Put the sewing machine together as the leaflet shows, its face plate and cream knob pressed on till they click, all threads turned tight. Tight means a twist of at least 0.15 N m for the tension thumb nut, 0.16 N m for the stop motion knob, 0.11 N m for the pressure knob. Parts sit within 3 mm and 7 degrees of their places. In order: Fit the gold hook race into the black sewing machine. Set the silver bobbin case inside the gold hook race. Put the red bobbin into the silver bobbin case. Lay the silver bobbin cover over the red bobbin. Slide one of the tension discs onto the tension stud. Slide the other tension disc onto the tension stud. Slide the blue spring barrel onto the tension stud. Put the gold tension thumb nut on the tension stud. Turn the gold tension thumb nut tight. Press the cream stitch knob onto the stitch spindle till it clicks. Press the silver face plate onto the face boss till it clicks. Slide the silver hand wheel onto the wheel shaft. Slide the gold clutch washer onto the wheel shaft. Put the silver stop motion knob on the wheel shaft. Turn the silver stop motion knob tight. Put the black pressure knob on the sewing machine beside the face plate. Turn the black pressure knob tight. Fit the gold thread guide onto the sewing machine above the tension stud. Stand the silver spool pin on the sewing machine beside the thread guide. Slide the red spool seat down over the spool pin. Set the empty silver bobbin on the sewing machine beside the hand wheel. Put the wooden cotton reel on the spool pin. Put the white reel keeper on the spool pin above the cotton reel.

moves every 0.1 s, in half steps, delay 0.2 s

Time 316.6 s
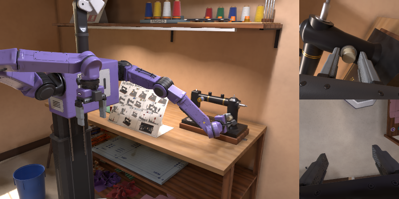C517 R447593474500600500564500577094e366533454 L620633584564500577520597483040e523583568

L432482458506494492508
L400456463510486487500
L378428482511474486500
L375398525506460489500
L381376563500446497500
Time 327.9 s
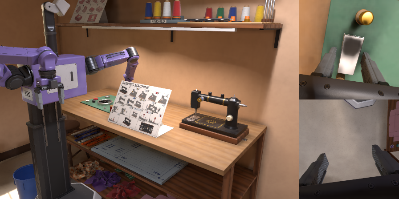C517 R392593520500600500565500576094e310534501 L465661750500600500440500420051e474555685

L500500500500500500490
L500500500500500500490
L500500500500500500490
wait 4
L500492500
L500482500
L501462498
L507444498
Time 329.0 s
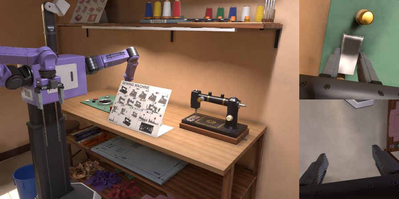C517 R392593520500600500565500576094e310534501 L465661750500600500440500420037e475554684

L530424497504500495500
L558410499509498492500
L596404495514498485500e509456434
L628400494516498479500e509460429
L648400484516498475500
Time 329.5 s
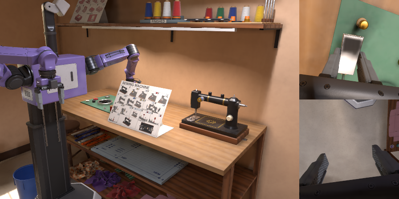C517 R392593520500600500565500576094e310533501 L472647750504600504441505420037e476547677

L656400475516498472500
L658400464514498471500
L656400452511500468500e490456427
L653402440508502469500e489460429
L649404429505504466500e485462431
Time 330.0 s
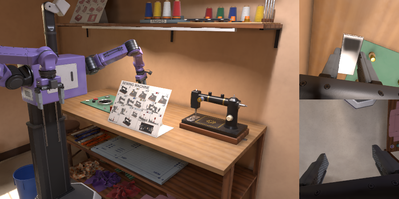C517 R392593520500600500565500576094e310533501 L501628745521597514444524420037e476539662

L644410416502504467500e483464437
L637418405497506468500e479466442
L632428392491508468500e479468449
L628438381488512469500e478470456
L621454366482516471500e479472464
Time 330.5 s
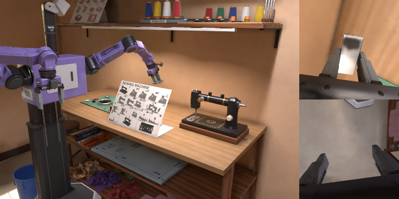C517 R392593520500600500565500576094e310533501 L529611728542590514449536422037e472532650

L614470356476518472500e482476474
L602492344469522474500e487482488
L590512340465524476500e493490500
L576532337460528480500e498496516
L565546334454530481500e507504530
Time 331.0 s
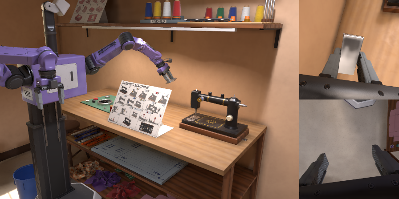C517 R392593520500600500565500576094e310533501 L552607697559580492445532423037e469528645

L552560331447530480500e515514546
L542568331441530478500e521526561
L532566334438530473500e525538574
L526558342434526468500e527552583
L523540360433518462500e527562590
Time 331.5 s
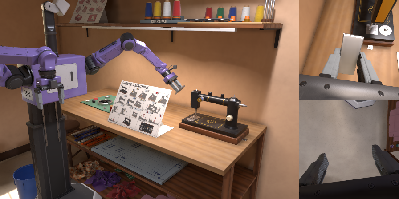C517 R392593520500600500565500576094e310533501 L562618665563562453433514427037e472531653

L522520381433510457500e524570591
L523498412435500453500e520576590
L523484440441494453500e513576582
L521478466453488459500
L515478484464488468500
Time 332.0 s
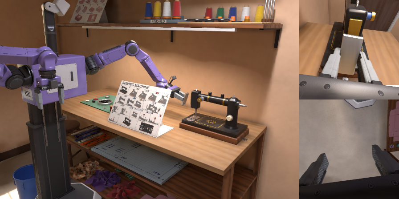C517 R392593520500600500565500576094e310534501 L566622645571522433431502428037e477544669

L509486494
hold
hold
L500498500498500499500
hold
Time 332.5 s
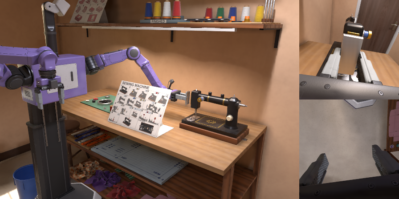C517 R392593520500600500565500576094e310533501 L569619642576501435435500424037e477551675

hold
L504500495498500499500
L506498489
L511498486
L512496484
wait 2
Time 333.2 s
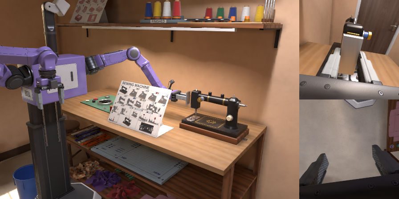C517 R392593520500600500565500576094e310533501 L570619641576500435435500424037e478552675

hold
hold
L501500498
L502500497498500499500
L506500495
L509498492
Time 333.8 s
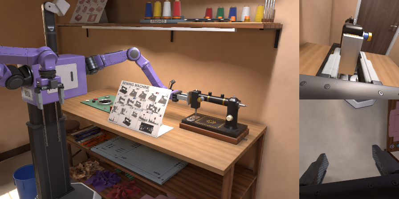C517 R392593520500600500565500576094e310533501 L571619640576500435435500424037e478552674

L512498491
L512498491
L510500490500500497500
L510498490
L509500492
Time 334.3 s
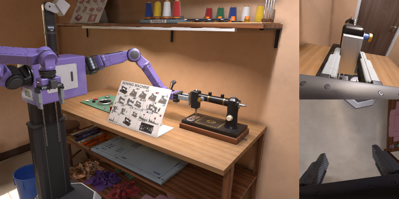C517 R392593520500600500565500576094e310533501 L573619638576499435435499424037e478554673

L508500493
L508498493
L508500493
L508500493
L506502495
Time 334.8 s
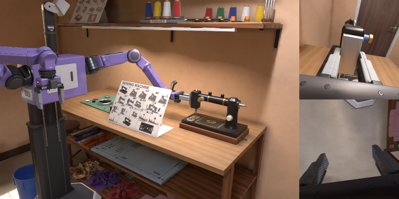C517 R392593520500600500565500576094e310533501 L574618637576498435435500424037e479555672

hold
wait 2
L508502493
L510500493
L513500490
L517500488
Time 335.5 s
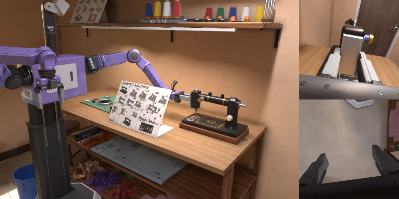C517 R392593520500600500565500576094e310533501 L574618637576499435435500424037e479555672

L519500484e505508484
L522500481e506508479
L526500479
L527500478
L527500478
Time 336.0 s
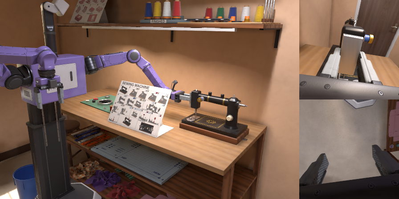C517 R391593520501600500565500576094e310533501 L574618637576499435435500424037e479556670

hold
R509504494 L527500478
hold
hold
hold
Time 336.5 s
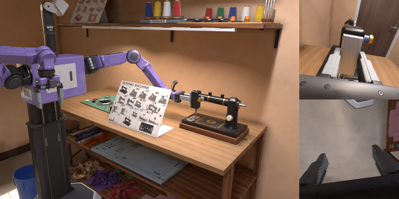C517 R390593521501600500565500576094e310534501 L575618637576498435435500424037e480556670

hold
L522500481
L518500483
L513500490
R509504494 L506500495
L501500498
L497500500
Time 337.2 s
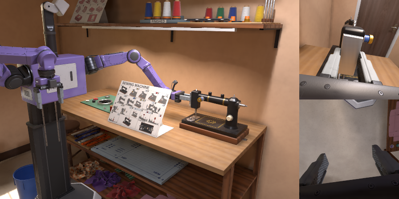C517 R391593520500600500565500576094e310534501 L575618637576498435435500424037e479555671

hold
R503500500 L497500500
L497500500
hold
hold
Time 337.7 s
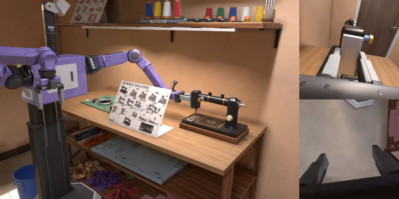C517 R392593520500600500565500576094e310533501 L575618637576498435435500424037e479555672

hold
L499500502500498500513
L500500500
L494498505
R498500499 L484500511
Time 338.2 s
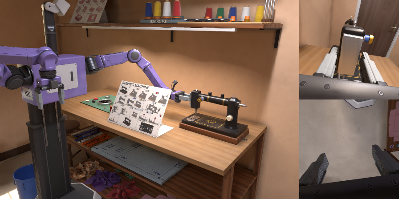C517 R392593520500600500565500576094e310533501 L574618637576498435435500424050e479554672

L460504527505502504500e488472519
L432510547512502507500e481452526
L401516568522502511500e472428521
L376522584531502516500e466414512
L358528596538502519500e465410496
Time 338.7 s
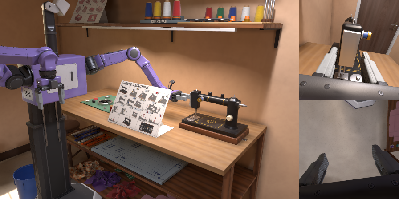C517 R392593520500600500565500576094e310533501 L566620643576504435435502424050e476548675

L349532601544504521500e467414480
L345532603546504522500e470426473
L343532605545506524497e475440466
L345532606545508524500e481454466
L342534606545510524500e489468464
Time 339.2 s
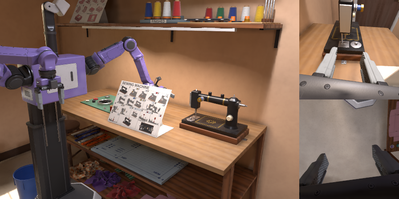C517 R392593520500600500565500576094e310533501 L538626662572532438432514428047e470532672

L342532606545510524500e495482466
L341532605544512525500e504494468
L341532605544512525500e510508473
L339532607542514527500e517520480
L339532607542514527500e521534488
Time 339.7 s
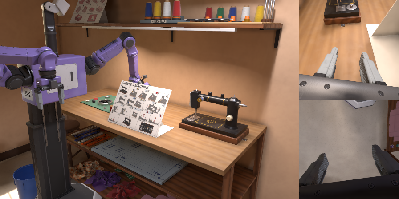C517 R392593520500600500565500576094e310533501 L507632682561559447425522438047e469529666

L338532608542516527500e527544498
L338530608541516529500e528552506
L338530608541518529500e528562519
L337528610540518530500e527570528
L335528609539518532500e523576540
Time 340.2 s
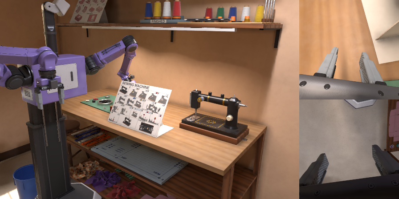C517 R392593520500600500565500576094e310533501 L477638703545581462416524452047e474536666

L334528610539518532500e518580549
L334528610538520533500e510584560
L336526612538520533500e502582564
L336524612535520534500e494580571
L338524608535520534500
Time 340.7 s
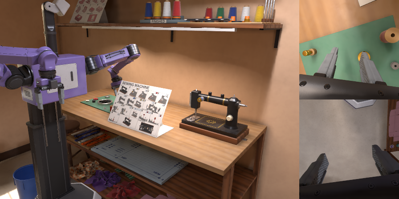C517 R392593520500600500565500576094e310533501 L445644724523595480407516468047e477551676

L347520603532520534500
L373516585527516528500
L403510565520512523500
L440506540
hold
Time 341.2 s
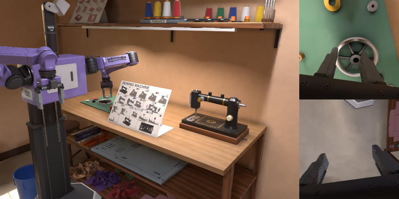C517 R392593520500600500565500576094e310533501 L419648742503600497402502481047e473563689

hold
L498500503502502501500
hold
hold
R500498500
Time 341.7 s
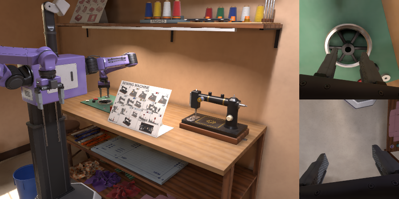C517 R392593520500600500565500576094e310533501 L415648745500600500401500483047e472564691

R500488500e500490500 L500490500e501494498
R500472500e500474500 L500474500e501476498
R500454500e499456502 L500454500e501460498
R500440500e499444502 L500440500e501448498
R498434499e499440502 L498434499e501442498
R498438499e500440500 L498438499e500440500
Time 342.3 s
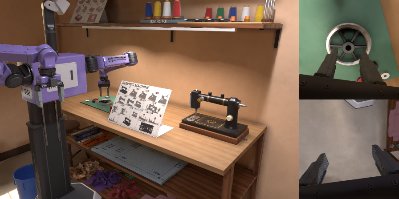C517 R392587520500600500565500576094e310528501 L415642745500600500401500484047e473559691

R500454500e500448497 L500454500e498446503
hold
hold
hold
R500498500
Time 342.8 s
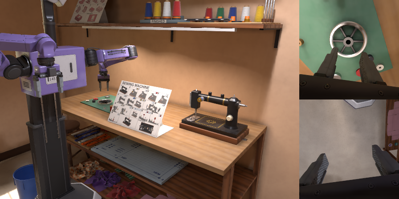C517 R392579520500600500565500576094e310519501 L415634745500600500401500484047e473550691

hold
hold
L500512500
L499530502
L500558503
L500580503
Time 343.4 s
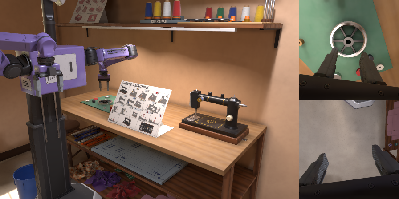C517 R392579520500600500565500576094e310519501 L415635745500600500401500484047e472550692

L502592504
L502588501
L502568501
L500546500
L500526500
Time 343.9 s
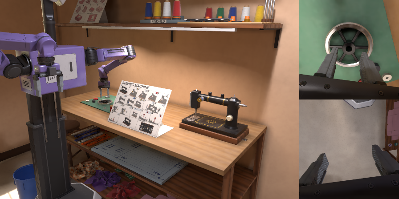C517 R392579520500600500565500576094e310519501 L415651745500600499401500484047e469553698

hold
hold
hold
hold
L500506500
L500514500
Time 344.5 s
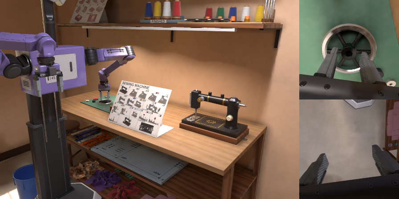C517 R392579520500600500565500576094e310519501 L415654745500600500401500484047e468553699

L502520501
L502522501501500498500
L500516500
L500510500
hold
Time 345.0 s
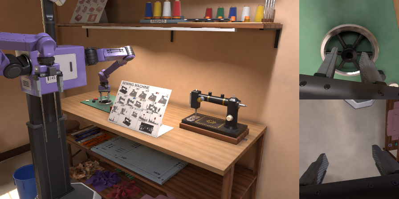C517 R392579520500600500565500576094e310519501 L415658745500600500401500484047e466554700

L500500500500500500460
L500500500500500500460
L500500500500500500467
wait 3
L500492500
L500482500
L500460500
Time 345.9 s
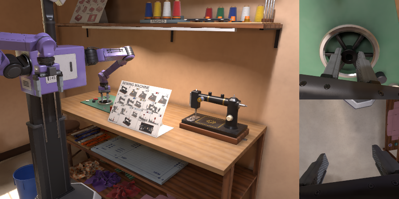C517 R392579520500600500565500576094e310519501 L415658745501600500401501484034e466554701

L504438498499502504500
L513420490497512510500
L526404482494522521500
L543400473490536533500
L558402466487544543500
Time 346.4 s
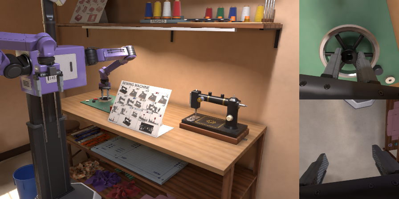C517 R392579520500600500565500576094e310519501 L417648745496600499401496488034e471552693

L567406461485552549500e554506355
L569406459486554552500
L571404459487556553500
L571402459486556555500
L575398461488558559500
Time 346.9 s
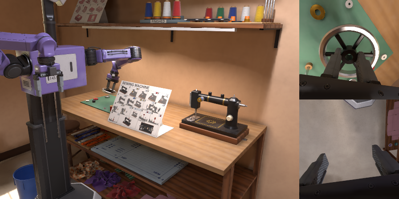C517 R392579520500600500565500576094e310519501 L429630738465594497408466522034e481552667

L577394461490558560500e496528369
L582390461491558561500e488532373
L585388461492558564500
L586388462495556566500
L588386463498556566500e471534406
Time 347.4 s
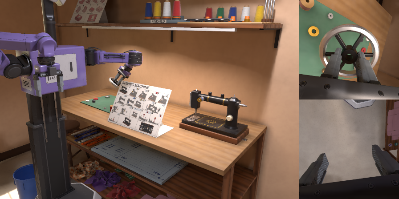C517 R392579520500600500565500576094e310520501 L444610730433573511443439555034e481557641

L589386465501554566500e468538416
L591386466502552567500e469536429
L592386464505550566500e467538435
L594384465508548566500e468540446
L594386465512546564500
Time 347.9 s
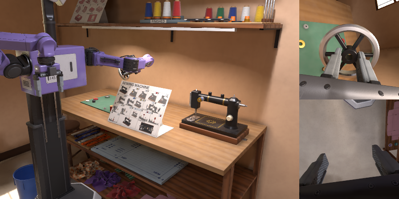C517 R392579520500600500565500576094e310519501 L462588724417539539496425566034e475563625

L591390466514542561500
L576408469513534550500
L557430478511524538500
L532456487508514523500
L515478494
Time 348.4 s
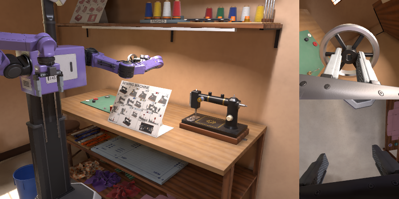C517 R392579520500600500565500576094e310519501 L478569717422505563541428556034e470569617

hold
hold
L498496499
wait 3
L496494499500500503500
hold
hold
